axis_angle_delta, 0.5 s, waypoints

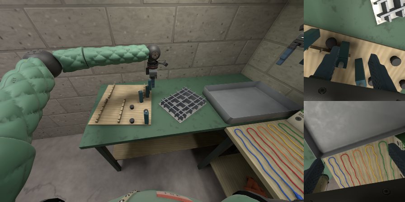R 624 -714 351, 0 0 -100, 0 -100 0, 110. L 754 -32 152, 0 0 -100, -100 -1 0, 50. Base. Head -2 43. Camera 144 -8 569, 72 -2 -69, -3 -100 0

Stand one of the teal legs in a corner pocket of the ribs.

right position: 0.0 0.0 0.0
left position: 1.8 4.0 0.1; rotation: 0.00 0.01 1.00 5.4
base: 0.0 0.0 0.0
